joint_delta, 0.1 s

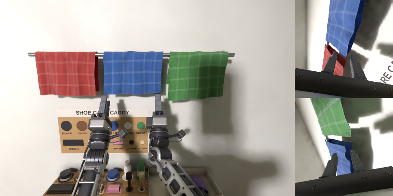R joints 54 -6 -25 57 -135 -41 46, 682 -75 1204, 61 -3 79, 79 -4 -61, 33. L joints 49 -16 8 61 -19 32 -87, 687 129 1199, 62 -3 79, 79 -4 -62, 34. Torso joints 377. Base. Head -3 10. Camera 133 -5 1308, 98 -5 -17, -5 -100 0

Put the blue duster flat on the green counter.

R533497498460503495513500 L533502509464502503495500 B500500500 E500501
